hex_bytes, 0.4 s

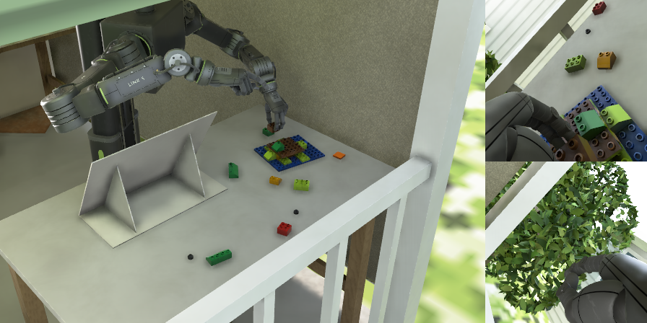R 14 661 1307, 50 87 0, 87 -50 -1, 0, tips 28 65 79, 24 92 102, 5 34 54, -8 32 50, -18 31 46. L 106 983 1741, 0 100 0, -55 0 83, 26, tips 13 -20 104, 19 -58 105, 5 -58 105, -8 -35 48, -18 -35 43. Base. Camera 1077, 0 55 84, 100 0 0

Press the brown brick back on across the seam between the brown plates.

7F57FE804800800800FFE80080080080080080080080080080080080080080080078D62F8CB8117FF872DD3800800800800800800800800800800800800800800800800800800
